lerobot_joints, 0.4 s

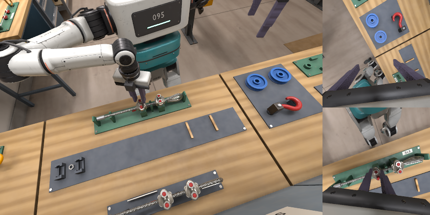R joints 111 52 -103 134 -78 84 -64, 315 -183 96, 0 0 -100, 59 81 0, 29. L joints 144 66 -105 110 -56 115 -70, 326 327 300, 0 0 -100, 88 -47 0, 128. Torso joints 343. Base. Camera 683 -216 646, -46 16 -87, 42 91 -5
{"right_j1.pos": 111.2, "right_j2.pos": 52.1, "right_j3.pos": -102.8, "right_j4.pos": 134.0, "right_j5.pos": -77.7, "right_j6.pos": 84.2, "right_j7.pos": -64.1, "right_grip.pos": 22, "left_j1.pos": 144.3, "left_j2.pos": 66.5, "left_j3.pos": -105.1, "left_j4.pos": 110.3, "left_j5.pos": -56.3, "left_j6.pos": 114.7, "left_j7.pos": -69.6, "left_grip.pos": 100, "t1.pos": 342.5, "forward.pos": 0.0, "left.pos": 0.0, "turn_left.pos": 0.0}

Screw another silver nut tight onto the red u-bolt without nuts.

{"right_j1.pos": 107.6, "right_j2.pos": 52.4, "right_j3.pos": -100.2, "right_j4.pos": 134.2, "right_j5.pos": -79.6, "right_j6.pos": 85.4, "right_j7.pos": -113.7, "right_grip.pos": 22, "left_j1.pos": 144.3, "left_j2.pos": 66.4, "left_j3.pos": -105.1, "left_j4.pos": 110.3, "left_j5.pos": -56.2, "left_j6.pos": 114.7, "left_j7.pos": -69.6, "left_grip.pos": 100, "t1.pos": 342.2, "forward.pos": 0.0, "left.pos": 0.0, "turn_left.pos": 0.0}
